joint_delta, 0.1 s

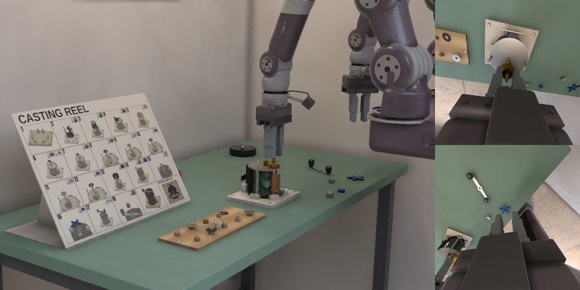R joints 11 9 25 125 1 22 33, 325 -241 1022, -1 1 -100, -71 -71 0, 23. L joints -10 20 32 105 0 24 10, 395 131 976, -1 0 -100, 0 -100 0, 23. Torso joints 792. Base. Camera -420 1584 1348, 55 -81 -21, -83 -56 1

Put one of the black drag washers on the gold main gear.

L500515511494500477500496 B500500500
